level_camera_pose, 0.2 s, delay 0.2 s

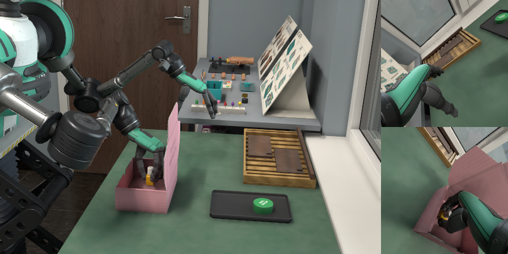R -95 573 1198, -2 98 -21, 99 0 -11, 17, tips 15 30 124, 20 62 125, 4 63 126, -12 56 122, -28 58 109. L 24 472 1445, 0 100 0, -100 0 9, 96, tips 15 12 123, 21 -106 124, 4 -106 125, -13 -107 122, -28 -104 102. Base. Camera 603, 1 34 94, 100 -2 0
R476643550498598479599500489017t500500500i500500500m500500500r500500500l500500500 L506618611500600500400500509096t500500500i500500500m500500500r500500500l500500500 B500500500

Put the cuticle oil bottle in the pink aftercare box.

R476644550498598479599500490003t500513496i501493498m500494498r500501500l500501500
